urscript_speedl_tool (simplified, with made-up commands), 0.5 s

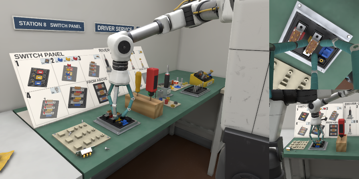R -58 336 703, -3 100 6, 76 7 -65, 30, tips 0 -22 199, 18 11 199, -18 11 199. Camera 377, 1 30 95, 100 -4 0

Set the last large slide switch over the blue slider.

speedl(in_tool([0.000, -0.002, -0.032, 0.01, 0.00, 0.00]), a=5)
rq_move(209)
set_thumb([0.000, 0.000, 0.000])
set_index([0.003, 0.000, 0.000])
set_middle([0.000, 0.000, 0.000])
